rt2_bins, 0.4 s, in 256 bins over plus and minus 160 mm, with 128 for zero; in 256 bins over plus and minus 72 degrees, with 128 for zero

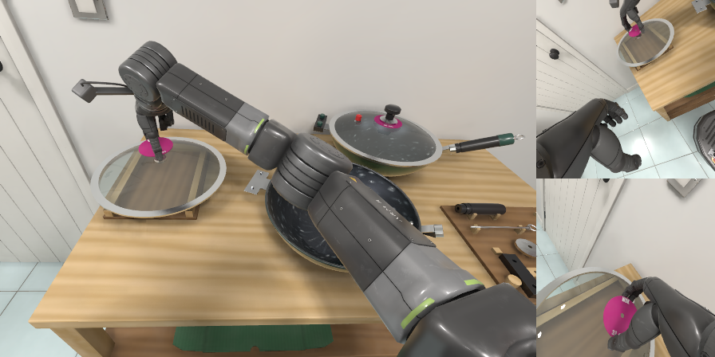R 712 -95 113, 0 0 -100, 100 -4 0, 71, tips 15 0 125, 24 85 126, 6 86 126, -10 41 61, -21 40 55. L 422 240 201, -25 9 -96, -91 33 26, 67, tips 15 -6 124, 21 -88 126, 4 -87 125, -12 -88 122, -27 -87 110. Base. Head -30 33. Camera 138 -43 461, 65 -42 -64, -50 -87 7

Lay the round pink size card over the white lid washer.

0 127 126 128 128 128 128 105 128 128 128 128 128 128 128 128 128 128 128 128 128 128 128 128 128 128 128 128 128 78 128 128 128 128 128 128 128 128 128 128 128 128 128 128 128 128 128 128 128 128
